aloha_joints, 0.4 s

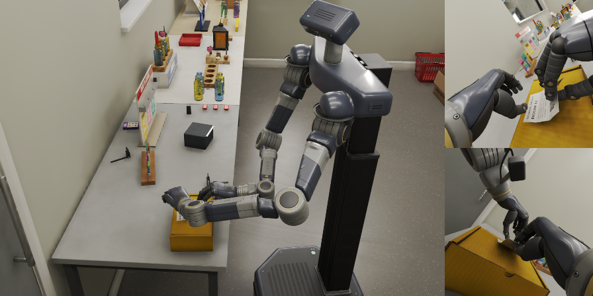R joints -37 32 -47 58 -66 -80 98, 506 159 118, 77 -6 -64, 64 -5 77, 0, tips 15 39 124, 21 51 125, 4 53 125, -13 49 121, -28 49 109. L joints 47 63 -92 57 -39 51 88, 592 147 118, 19 -46 -87, -34 80 -50, 33, tips 15 -23 124, 21 -71 126, 4 -71 125, -13 -70 122, -27 -73 109. Torso joints 632. Base. Camera 545 1393 1172, -8 -83 -55, -100 10 -1
[0.827, 1.101, -1.604, 0.991, -0.686, 0.898, 1.532, 0.34, 0.015, -0.023, 0.124, 0.021, -0.071, 0.126, 0.004, -0.071, 0.125, -0.013, -0.070, 0.122, -0.027, -0.073, 0.109, -0.651, 0.561, -0.824, 1.005, -1.144, -1.399, 1.712, 0.00, 0.015, 0.039, 0.124, 0.021, 0.051, 0.125, 0.004, 0.053, 0.125, -0.013, 0.049, 0.121, -0.028, 0.049, 0.109, 0.632, 0.000, 0.000, 0.000]

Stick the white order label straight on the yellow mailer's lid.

[0.801, 1.067, -1.603, 0.964, -0.688, 0.881, 1.501, 0.34, 0.015, -0.024, 0.125, 0.021, -0.071, 0.126, 0.004, -0.071, 0.125, -0.013, -0.071, 0.122, -0.028, -0.072, 0.109, -0.663, 0.559, -0.822, 0.990, -1.139, -1.403, 1.726, 0.00, 0.015, 0.041, 0.123, 0.021, 0.050, 0.125, 0.004, 0.052, 0.124, -0.012, 0.048, 0.121, -0.028, 0.049, 0.109, 0.632, 0.000, 0.000, 0.000]
